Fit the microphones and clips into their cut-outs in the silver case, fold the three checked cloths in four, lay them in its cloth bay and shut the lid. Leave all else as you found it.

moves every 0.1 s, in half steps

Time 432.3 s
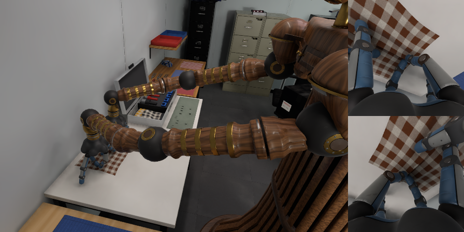C532 R428701497500600500407500538000t500492679i626500673m500510679r379500675e528608519 L417701447500600500593500462000t500510679i624500674m500492678r381500676e494607380

Lr504500502
R503508497r505500502 L506504497
hold
L503506497
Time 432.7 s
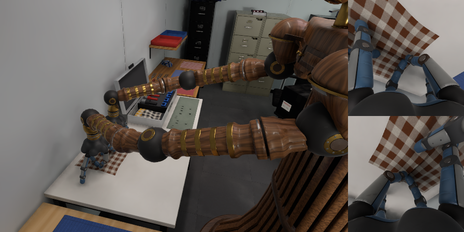C532 R428701497500600500407500538000t500492679i626500673m500510679r384500677e528608519 L417701447500600500593500462000t500510679i624500674m500492678r385500677e494607379

R504506499
hold
hold
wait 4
R504494499 L506494497
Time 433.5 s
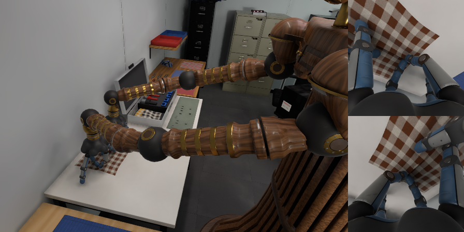C532 R428701497500600500407500538000t500492679i626500673m500510679r385500677e528608519 L417701447500600500593500462000t500510679i624500674m500492678r385500677e494607380

R504482499 L506480497
R503472497 L504472496
R503468497 L504468496
R504478499 L506478497
